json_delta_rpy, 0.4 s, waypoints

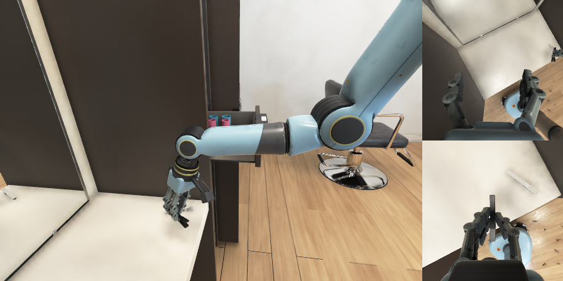R 548 -246 808, 29 3 -96, -53 -83 -18, 9. L 639 224 1119, 43 -30 -85, -51 -86 4, 104. Camera 343 207 1244, 18 -89 -41, -98 -17 -5

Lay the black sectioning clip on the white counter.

{"right": {"position": {"x": 8.3, "y": 8.5, "z": -55.5}, "rotation": {"roll": 4.8, "pitch": 5.5, "yaw": -10.3}, "grip": 0.00}, "left": {"position": {"x": 0.1, "y": -0.2, "z": 0.0}, "rotation": {"roll": -0.1, "pitch": 0.0, "yaw": 0.0}}}
